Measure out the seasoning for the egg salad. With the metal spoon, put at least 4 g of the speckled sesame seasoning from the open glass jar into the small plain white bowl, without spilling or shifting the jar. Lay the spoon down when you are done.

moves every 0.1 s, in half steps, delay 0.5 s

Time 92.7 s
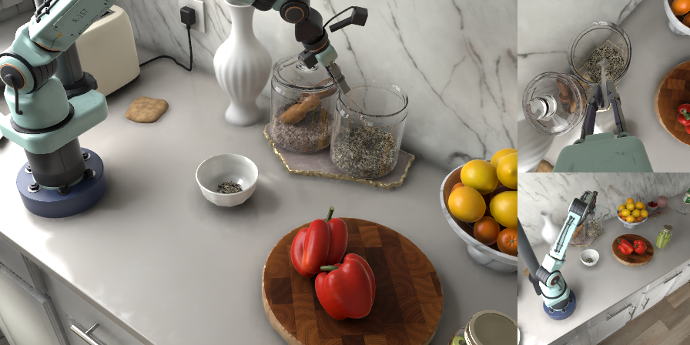C541 R541639469545587519538500408011e458574445

R513528505500500497500
R511526503502500493500
R511522503503500489500
R511518503506500486500
R510514505508500485500
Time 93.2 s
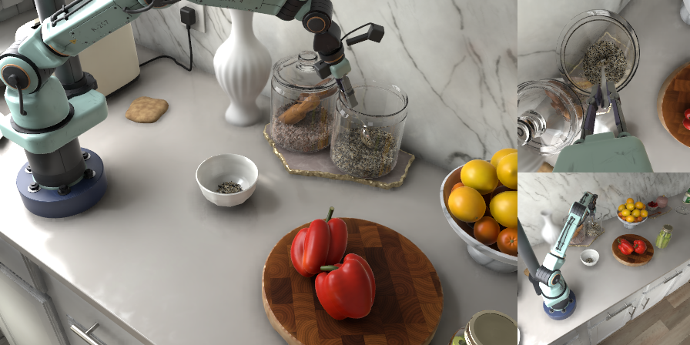C541 R546647472538591516538500408011e464582450

R508508503508500485500
R504500502506500486500
R497490500505500485500
R489480497506500483500
R482474492508500482500
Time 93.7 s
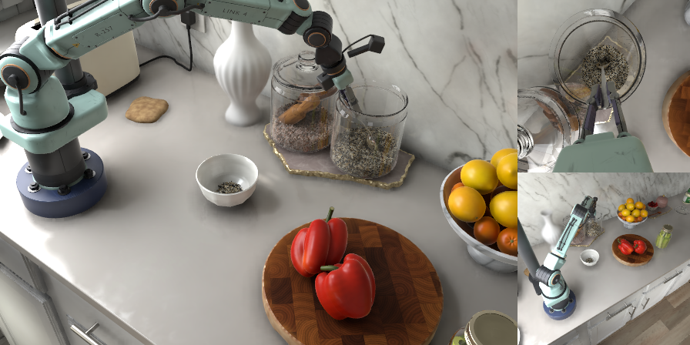C541 R548652472544588518538500408011e465584448

R478468491509500478500
R475468491509500475500
R474472489511500471500
R471480489514500468500
R468488486516500464500
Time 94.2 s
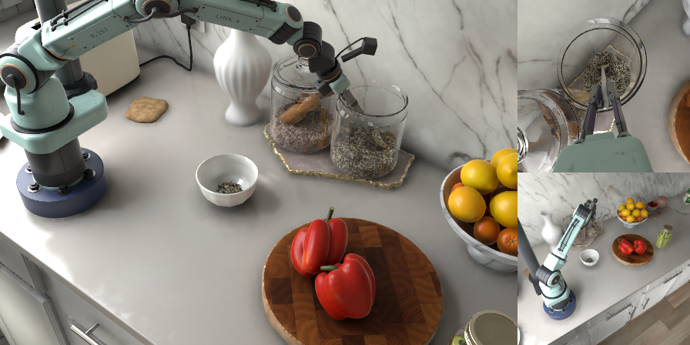C541 R548651472555581523538500408011e462580443

R467492487516498464500
R465494486514500462500
R465494486513500464500
R462494486514500465500
R465494486514500465500
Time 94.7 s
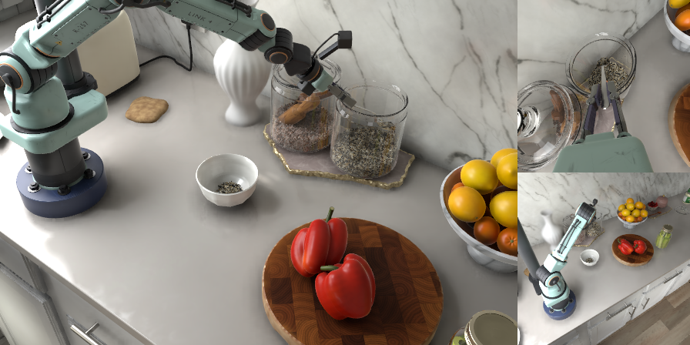C541 R542645470571564529538500408011e454573434

R468490486514500468500
R472480488511500474500
R478470491508500479500
R483468494506500486500
R487472495503500492500
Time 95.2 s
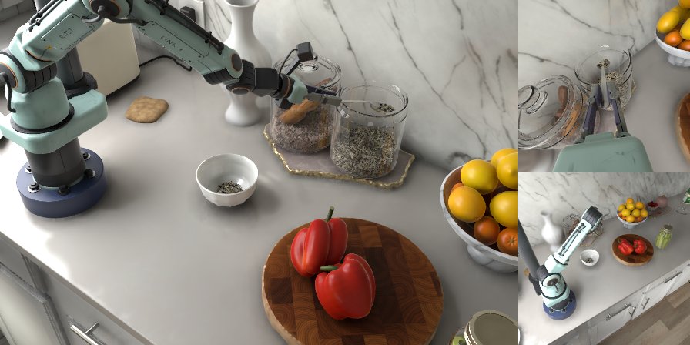C541 R534643467586538536539500408011e451576424

R494482497
hold
R500498500
hold
hold
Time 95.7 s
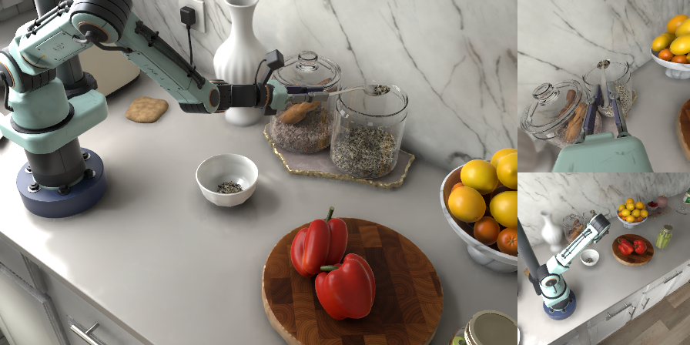C541 R529639464591520537538500408011e449578419

hold
hold
R494498497501498499500
R488496492
R471492483502494496500
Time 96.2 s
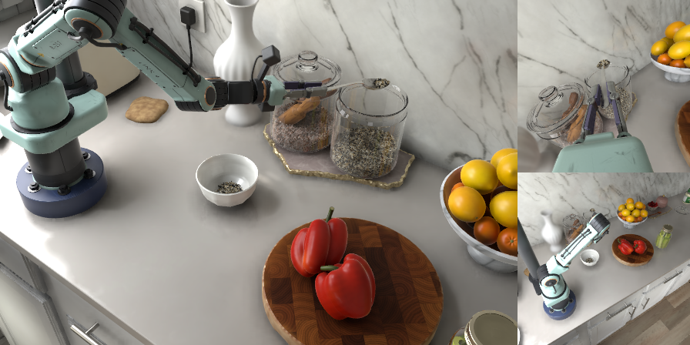C541 R528636464591518538538500408011e448577419

R457490474502492496500
R438494462500488497500
R425498455500484497500
R413508450500482500500
R406518445500482500500
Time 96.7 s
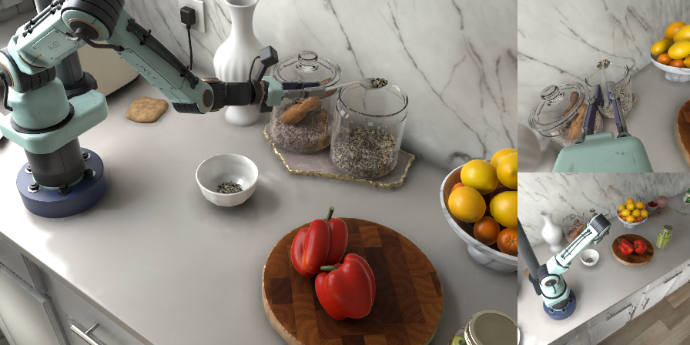C541 R525635463590517539540500408011e447577417

R403530448500482503500
R404540447498482504500
R407546450497482506500
R407550450497484506500
R409552451497484506500
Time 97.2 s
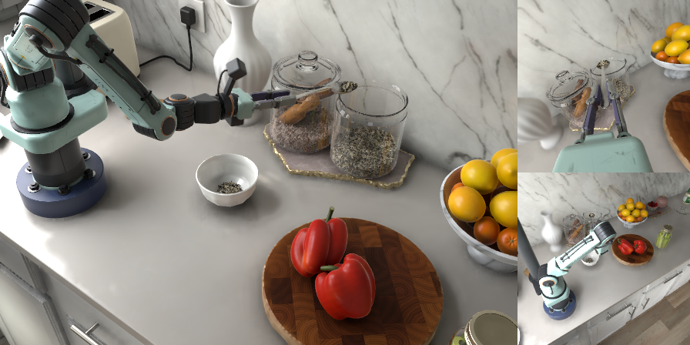C541 R508636452585517549550500413011e435576407

R407554450497484506500
R407554450496484504500
R409552451496484504500
R413550453496484504500
R420544457497486506500
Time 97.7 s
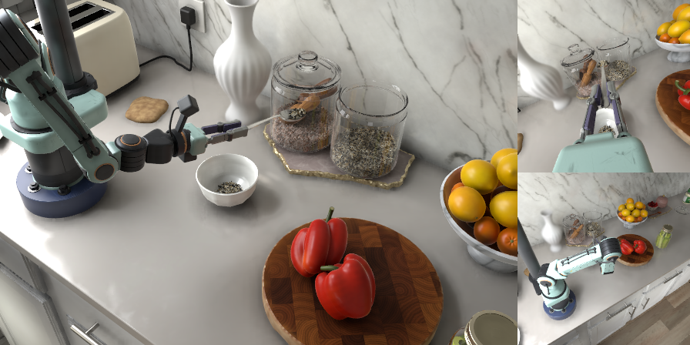C541 R487646440578520559560500420011e422581397

R440530468493490510500
R464512482485494516500
R487494495478496523500
R501482504472498529500
R509476510471500530500
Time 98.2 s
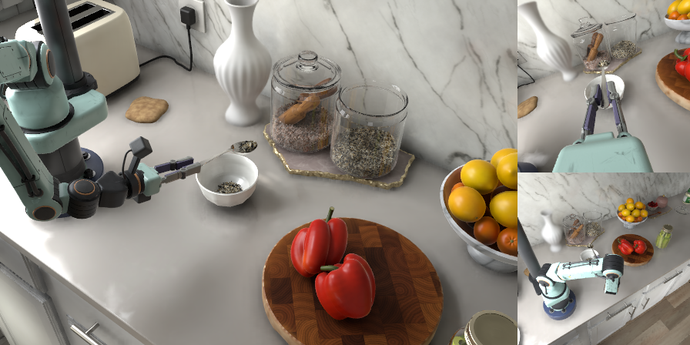C541 R467657429570525567569499428011e411586391

R512474513469500531500
R515476516471500530500
R518476516471500530500
R520476519471500530500
R522476521471500530500
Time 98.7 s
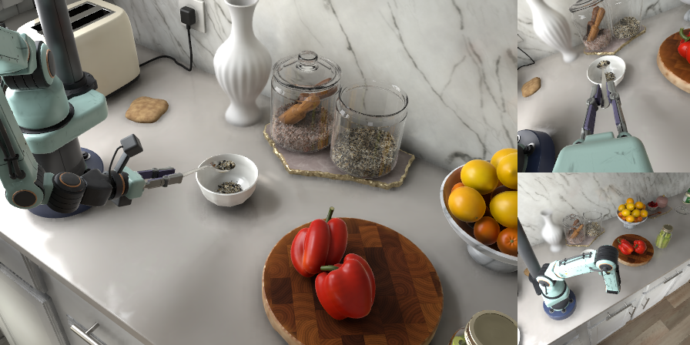C541 R463656427561548563572500430011e413572402

R526476525469500531500
R527476527469500531500
R531476531471500530500
R533478532471500530500
R533478532471500527500
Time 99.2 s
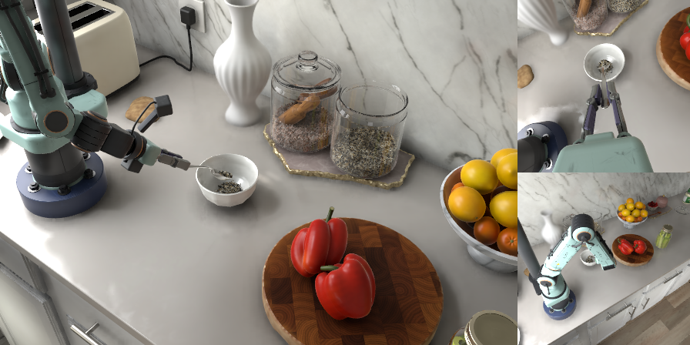C541 R467651431546575548572500430011e417556424

R531480531472500526500
R526484525479500519500
R520488519485500514500
R509494510493500507500
hold
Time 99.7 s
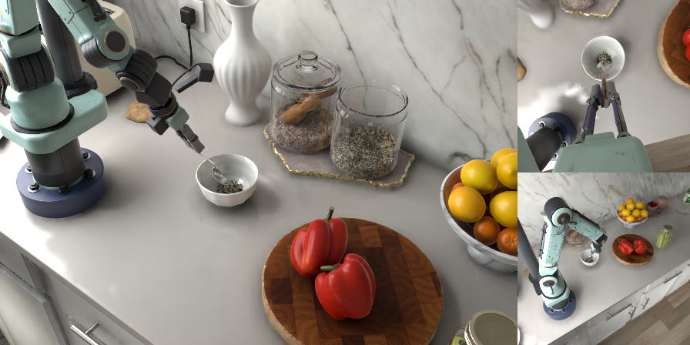C541 R474646438526593527572500430011e418550441

hold
R500500500
hold
hold
R499494493506500495500
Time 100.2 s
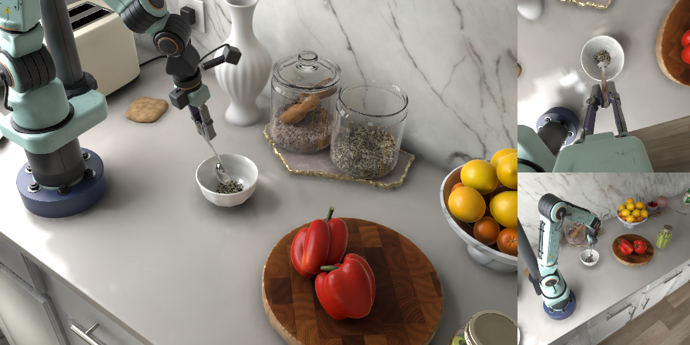C541 R478643442516597516572499430011e419550444

R498486483512500489500
R498478472521502481500
R499474463526502476500
R497474459528500471500
R496478455529500470500
R495486453529500470500
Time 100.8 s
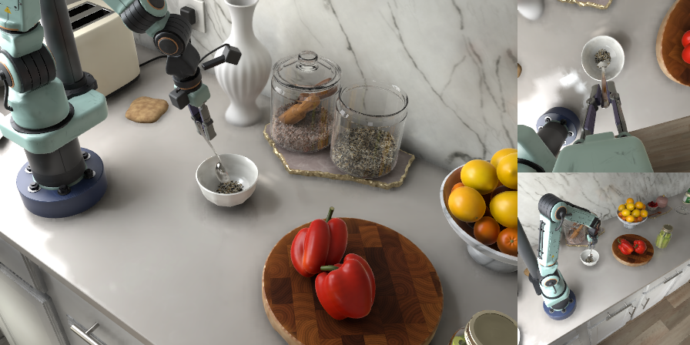C541 R478643442518597518572500430011e418550444

R493494452529502470500
R492506447529502470500
R491516446529502470500
R488528443529502470500
R487536441529502470500
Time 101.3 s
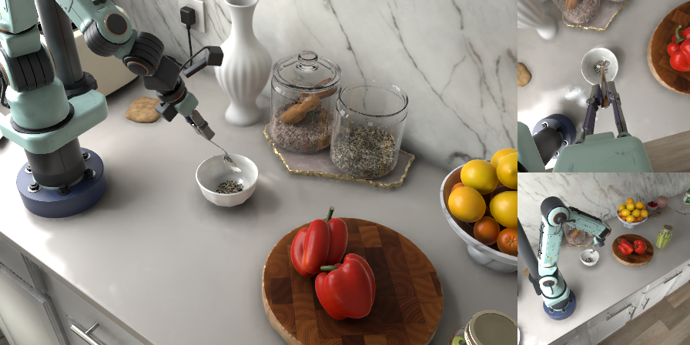C541 R477637433536585537571500430011e416551436

R487546439529502470500
R486554434528502471500
R484568433527502470500
R482578430525502471500
R481590433524502475500
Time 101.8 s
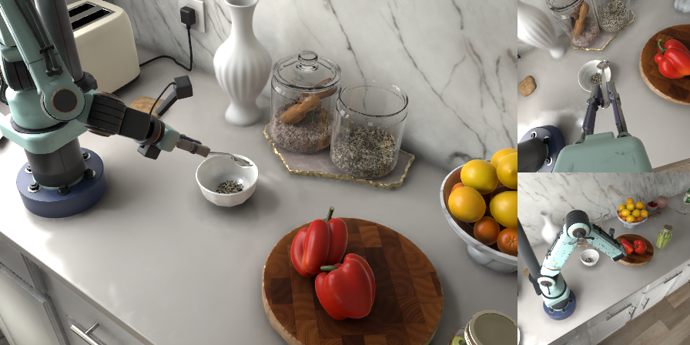C541 R476640421555563555570500429011e416561415

R483598434519500480500e456658429
R484602439515500484500e451660447
R484600444510502488500e455654468
R488590457507502493500e462630486
R493576471504502496500e473604498
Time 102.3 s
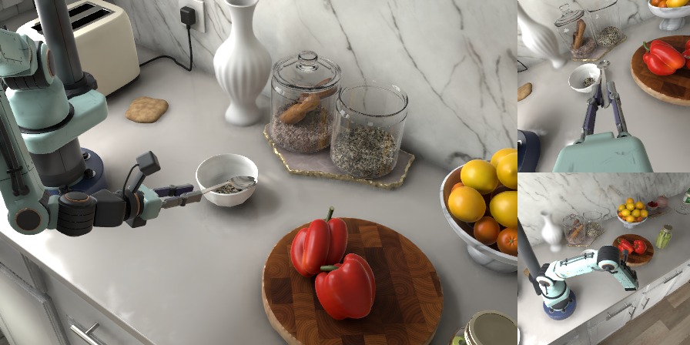C541 R472654405567536565570500428011e411589390

R496558484503502497500
R497546494
R499534499
R500526500
hold
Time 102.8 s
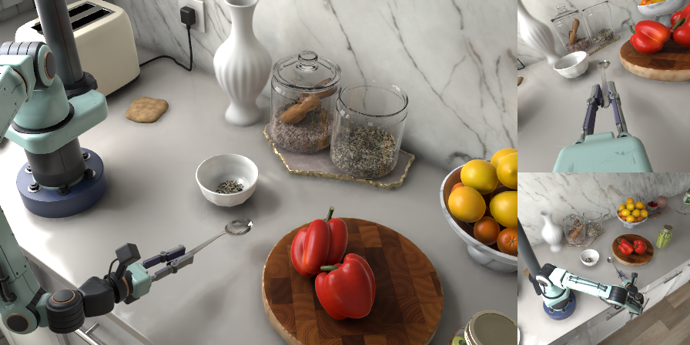C541 R469676393570522568570500428011e402621383

hold
hold
R500500500500500500524
hold
hold
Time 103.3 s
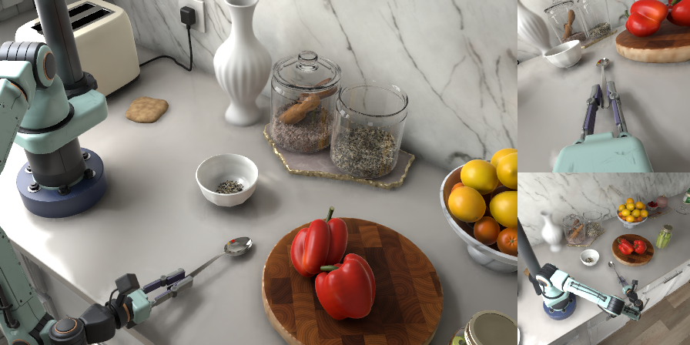C541 R469686391571520568569500427011e401630384

hold
hold
hold
hold
hold
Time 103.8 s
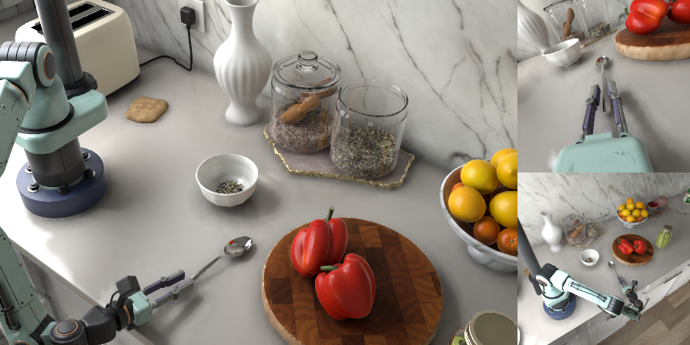C541 R469686391571520567569500427029e401630384

R500498500500500500516
R500488500
R499472499499500501539
R493448493497500503500
R486426488493500507540
R480414481487500515500
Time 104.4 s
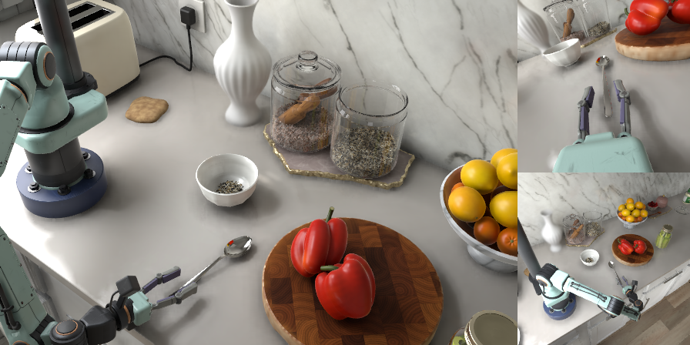C541 R469686391571520568569500427035e401630384

R475416479481500520508
R478432479481500520500
R484454485485500516500
R492476491
hold
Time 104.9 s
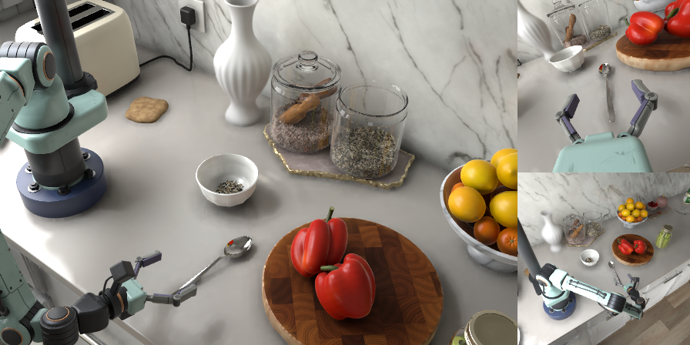C541 R467674389570526566569500427087e400615383

hold
hold
hold
hold
hold
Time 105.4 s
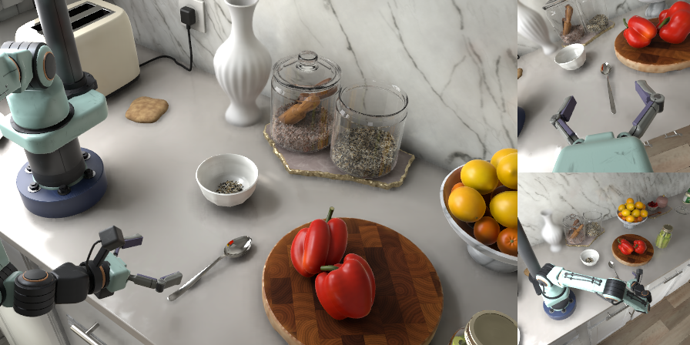C541 R463664386567540563569500427092e400599386

hold
hold
hold
hold
hold
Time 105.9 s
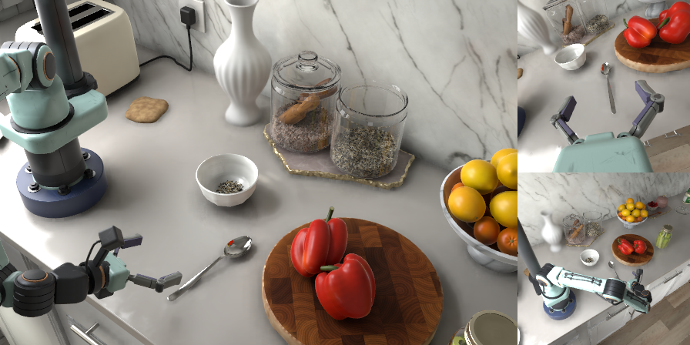C541 R463664386567540563569500427092e400599386

hold
hold
hold
hold
hold
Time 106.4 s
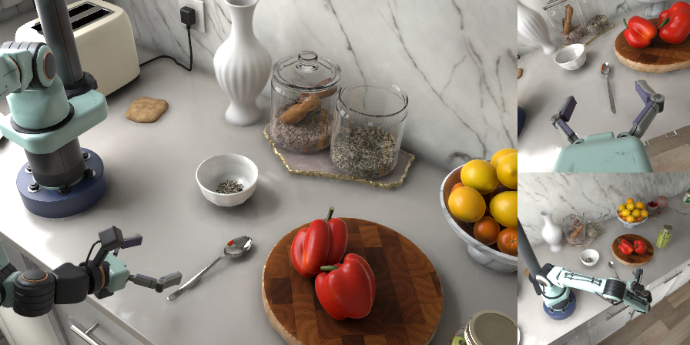C541 R463664386567540563569500427092e400599386

done
